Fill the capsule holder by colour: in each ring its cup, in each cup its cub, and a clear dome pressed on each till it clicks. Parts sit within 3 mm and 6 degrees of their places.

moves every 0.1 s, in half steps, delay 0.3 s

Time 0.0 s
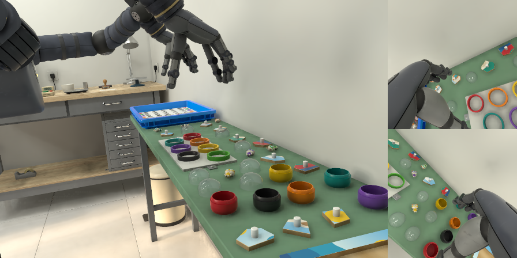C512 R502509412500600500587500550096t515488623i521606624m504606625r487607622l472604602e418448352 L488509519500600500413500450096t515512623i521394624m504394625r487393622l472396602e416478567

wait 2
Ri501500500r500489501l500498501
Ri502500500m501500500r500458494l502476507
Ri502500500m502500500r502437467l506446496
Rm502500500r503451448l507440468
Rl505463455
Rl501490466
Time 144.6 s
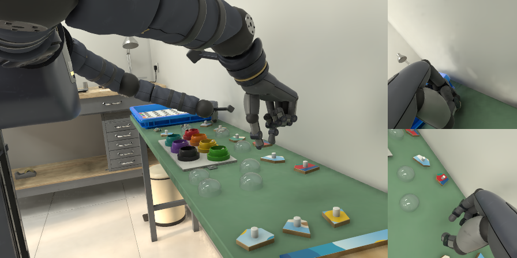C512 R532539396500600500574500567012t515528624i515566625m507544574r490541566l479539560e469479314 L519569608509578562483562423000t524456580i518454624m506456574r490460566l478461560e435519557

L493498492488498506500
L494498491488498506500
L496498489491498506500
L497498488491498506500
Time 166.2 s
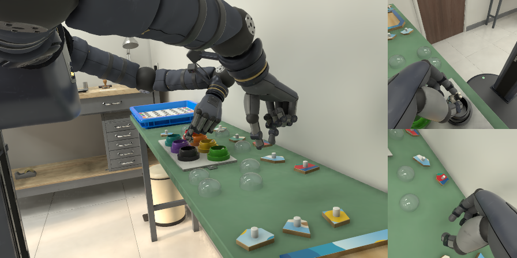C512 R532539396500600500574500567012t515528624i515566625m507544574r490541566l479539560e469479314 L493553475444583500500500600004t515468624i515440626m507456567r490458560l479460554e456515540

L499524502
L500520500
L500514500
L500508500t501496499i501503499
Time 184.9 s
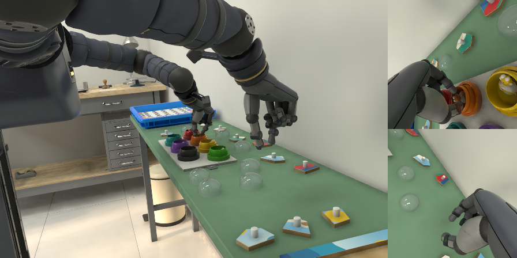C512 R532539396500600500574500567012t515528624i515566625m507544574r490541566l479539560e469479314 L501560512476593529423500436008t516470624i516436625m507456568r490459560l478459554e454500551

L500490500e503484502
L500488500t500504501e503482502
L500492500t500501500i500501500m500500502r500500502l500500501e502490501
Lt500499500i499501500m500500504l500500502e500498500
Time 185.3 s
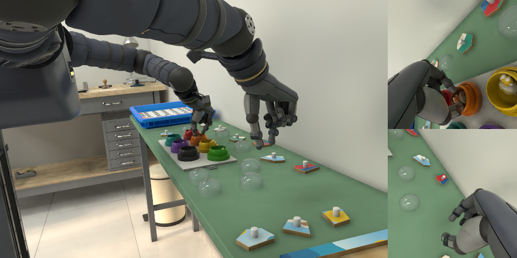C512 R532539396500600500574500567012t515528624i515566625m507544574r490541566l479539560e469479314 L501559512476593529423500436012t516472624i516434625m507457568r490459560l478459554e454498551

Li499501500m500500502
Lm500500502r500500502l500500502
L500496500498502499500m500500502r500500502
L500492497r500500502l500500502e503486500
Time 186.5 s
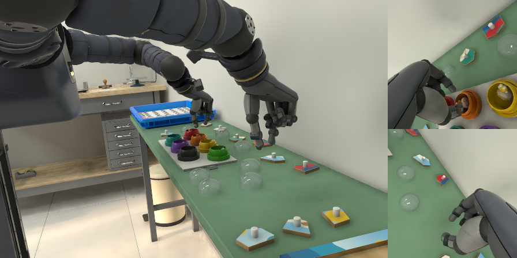C512 R532539396500600500574500567012t515528624i515566625m507544574r490541566l479539560e469479314 L503550506493598521420507441011t515472624i515434625m506457574r490460566l479460559e453491553

hold
hold
hold
hold
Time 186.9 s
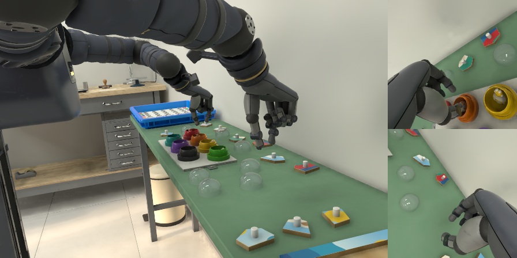C512 R532539396500600500574500567012t515528624i515566625m507544574r490541566l479539560e469479314 L504549505497598519419509442011t515472624i515434625m506457574r490460566l478461560e453491554

Lt504499500i500496501m500500502
Lt528486497i499478500m500500514r500500505l501500501
Lt547467485i502450492m498471545r498491535l500500514
Lt545451469i507436477m497419544r494449553l492477540
Lt519444458i509450474m497400513r492405529l482435536
Lt494455464i509474480m501426485r493413499l481424511
Lt488476481r499452482l488446488
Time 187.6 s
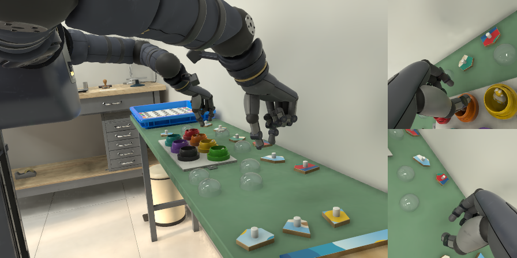C512 R532539396500600500574500567012t515528624i515566625m507544574r490541566l479539560e469479314 L504549505497598519419509442016t555451617i516396623m504444610r490458591l479462570e453491554

Lt492493496i502501501m501493495r501487490l497480489
Lt498507506i494523519m500522513r502506504l499497497
Lt494521512i491555529m499570514r503545516l502517509
Lt483534511i492579521m501595480r506586496l511558507
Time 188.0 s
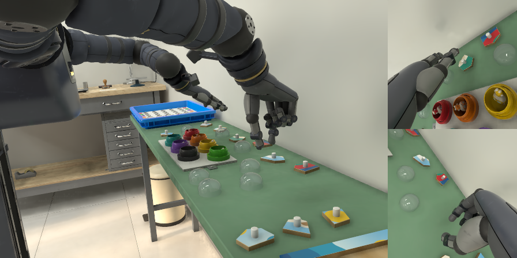C512 R532539396500600500574500567012t515528624i515566625m507544574r490541566l479539560e469479314 L504549505497598519419509442028t560399576i526358599m504353608r482362605l460385592e453491554

Lt471542501i498568506m503573453r506583459l517573479
Lt472536493m502531457r504546447l514553462
Ll509517466
Lt492509496i500505499m500501494l503502487
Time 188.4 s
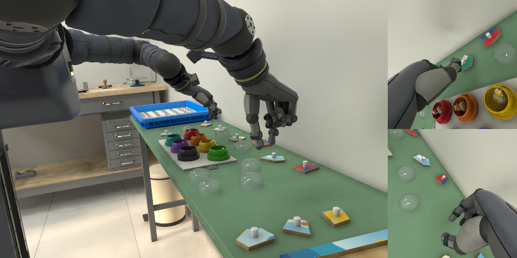C512 R532539396500600500574500567012t515528624i515566625m507544574r490541566l479539560e469479314 L504549505497598519419509442000t546425589i516426629m505442607r488434612l467426603e453491554

Lt497502497m500500497l501501494
L501500498498500499500t498502499l500500496
L502504494496502495500t498502498i500502500l500500497
L502510487494504491500i500500501
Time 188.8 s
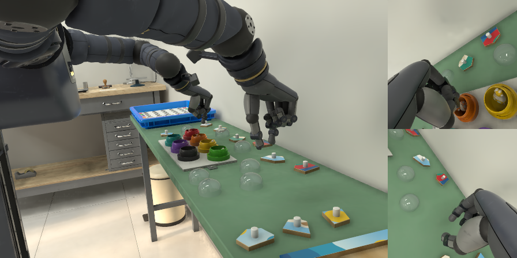C512 R532539396500600500574500567012t515528624i515566625m507544574r490541566l479539560e469479314 L504549505497598519419509442000t524454582i517451625m506457575r490460566l478461564e453491554

L504516481491508486500t499500499
L507520475486510482500
L508524473486510479500i500501500
L506524472486510479500i500502500
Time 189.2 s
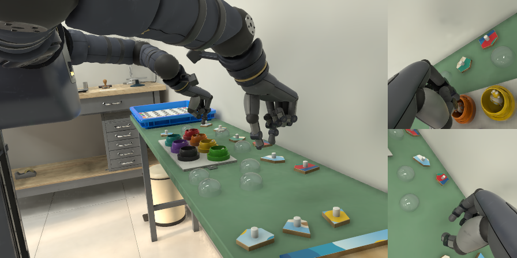C512 R532539396500600500574500567012t515528624i515566625m507544574r490541566l479539560e469479314 L504550502502599516418511443000t522456580i517453624m506457574r490460566l478461560e452493554

L506522472486512479500i500501500
L507518478488510483500i500499500
L505514484491508488500
L502508491495504494500
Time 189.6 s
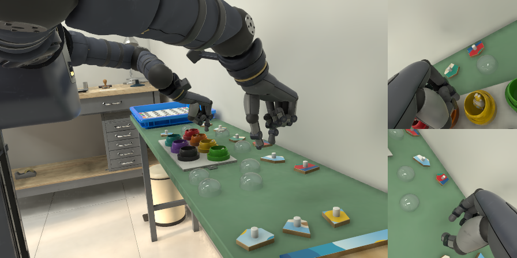C512 R532539396500600500574500567012t515528624i515566625m507544574r490541566l479539560e469479314 L507555496517598505416517448000t521456580i517453624m506457574r490460566l478461560e449498556

hold
Li500498501
hold
hold
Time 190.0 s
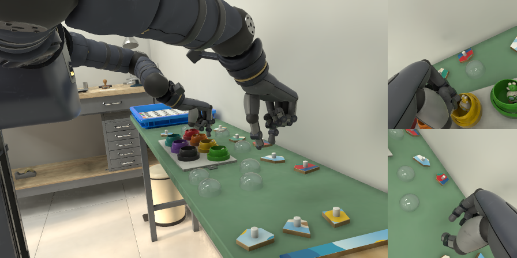C512 R532539396500600500574500567012t515528624i515566625m507544574r490541566l479539560e469479314 L508558493525597498415521451000t521456580i518454624m506457574r490460566l478461560e448501556

L512500494e510496493
L524500488e519496484
L520506490e514500488
L508514496e504508495
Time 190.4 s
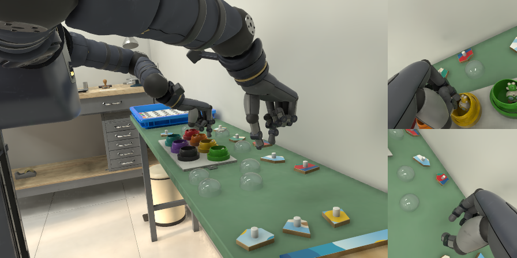C512 R532539396500600500574500567012t515528624i515566625m507544574r490541566l479539560e469479314 L508558493525597498415521451000t521456580i518452624m506457574r490460566l478461560e448500556

L500514500e500506500
L499508502
L499506502
L497508500
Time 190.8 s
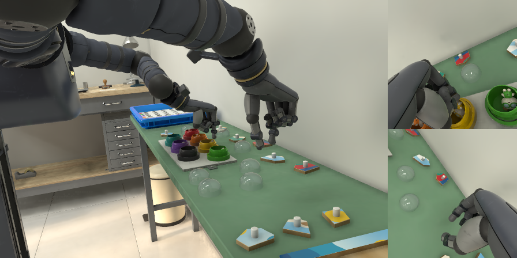C512 R532539396500600500574500567012t515528624i515566625m507544574r490541566l479539560e469479314 L511560491524597499415521451000t521456580i518452625m506457574r490460566l478461560e450501554

L494508501
L494510501i499500500
L493514502
L495516504499500502500
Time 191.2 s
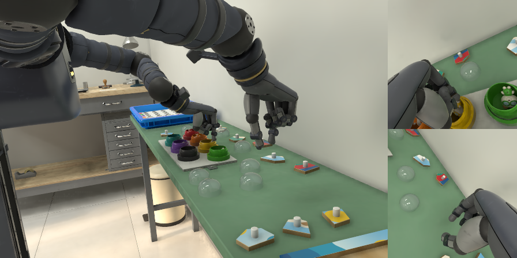C512 R532539396500600500574500567012t515528624i515566625m507544574r490541566l479539560e469479314 L511561491525597499415521451000t521456580i518452625m506457574r490460566l478461560e450502554

L495520504
L495522504
L492524504
hold
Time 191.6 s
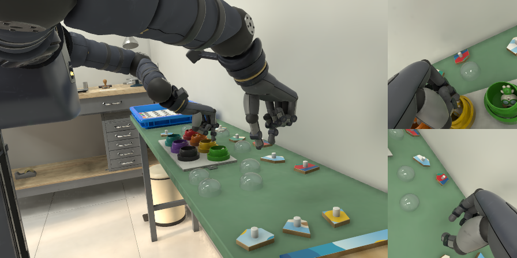C512 R532539396500600500574500567012t515528624i515566625m507544574r490541566l479539560e469479314 L511561491526596498415522451000t521456580i517452625m506457574r490460566l478461560e449502554

hold
L494522505i500502499
L494516505
L495508504i500503499
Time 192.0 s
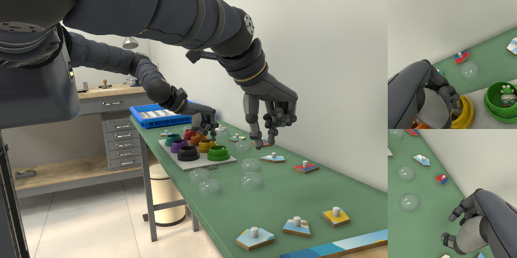C512 R532539395500600500574500567012t515528624i515566625m507544574r490541566l479539560e469479314 L510561491527596498416523451000t521456580i517451625m506457574r490460566l478461560e449502554

L496496502
L496484502i500503499
L499482502i500501500
L498490499i500499500
